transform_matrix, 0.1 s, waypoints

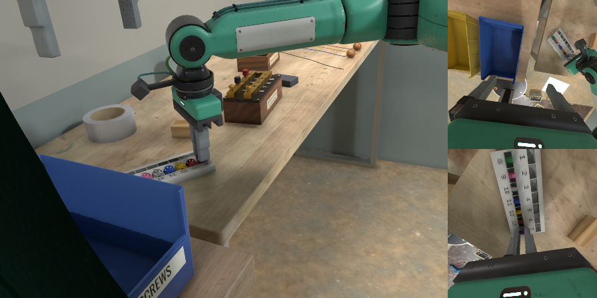R 629 -357 35, 6 -4 -100, 82 -56 7, 11. L 572 -113 315, 0 0 -100, 0 -100 0, 110. Camera 240 201 389, 46 -76 -46, -88 -47 -10
right matrix: 0.566 0.822 0.057 0.629 0.824 -0.564 -0.042 -0.357 -0.002 0.071 -0.997 0.035; gripper: 0.011
left matrix: 1.000 0.000 -0.002 0.572 0.000 -1.000 0.002 -0.113 -0.002 -0.002 -1.000 0.315; gripper: 0.110

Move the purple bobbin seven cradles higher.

right matrix: 0.566 0.824 0.001 0.630 0.824 -0.566 0.002 -0.358 0.002 0.000 -1.000 0.029; gripper: 0.009
left matrix: 1.000 0.000 -0.001 0.572 0.000 -1.000 0.001 -0.113 -0.001 -0.001 -1.000 0.315
